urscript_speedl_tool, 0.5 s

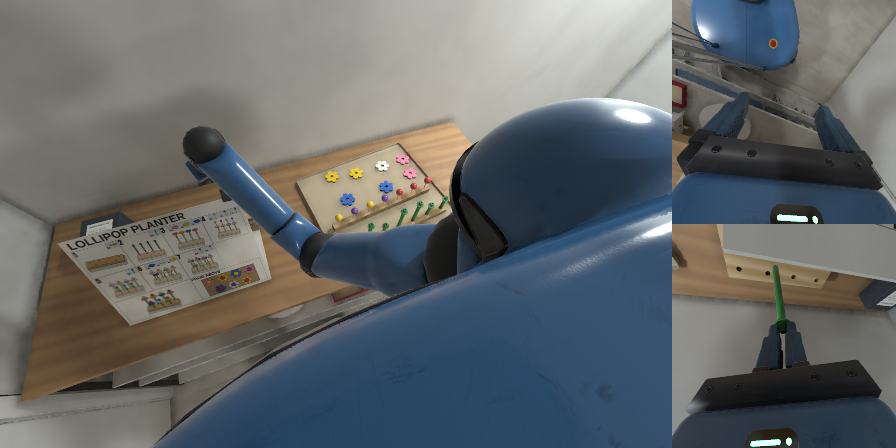R -335 560 478, -35 85 40, -75 1 -66, 11. L -238 750 -103, 0 100 0, -82 0 -58, 94. Base. Camera 824, 0 87 50, 100 0 0

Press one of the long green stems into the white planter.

speedl(in_tool([-0.133, 0.160, 0.139, -0.37, 0.00, -0.59]), a=5) # right
rq_move(255) # right
speedl(in_tool([0.000, 0.000, 0.000, 0.00, 0.00, 0.00]), a=5) # left
rq_move(0) # left
set_base([0.000, 0.000, 0.000])
